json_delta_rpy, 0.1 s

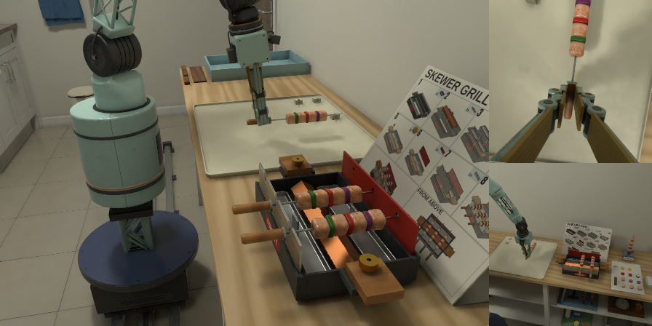R 447 -357 82, 15 0 -99, -3 -100 0, 15. Base. Camera 186 -1410 482, 17 88 -45, 98 -21 -3

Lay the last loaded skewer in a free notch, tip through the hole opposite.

{"arm": {"grip": 0.05}}
